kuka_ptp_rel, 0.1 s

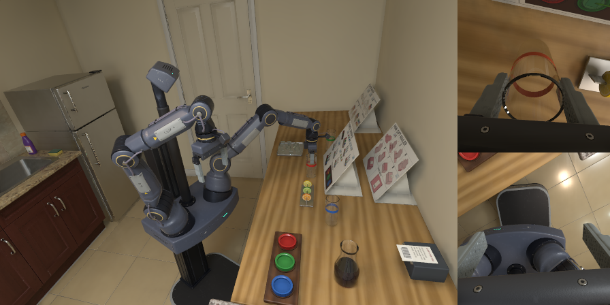R joints -29 13 13 66 -19 114 35, 359 -114 505, 0 0 -100, 0 -100 0, 110. L joints 39 38 -30 63 9 64 -33, 351 670 126, 0 1 -100, 50 -87 -1, 58. Torso joints 569. Base. Camera 952 -629 991, -62 62 -48, 75 64 -13

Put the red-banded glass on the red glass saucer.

L: PTP_REL {A1 -1.31, A2 -1.58, A3 -0.33, A4 0.61, A5 -0.78, A6 1.04, A7 0.81}
L: GRIP(52.5)
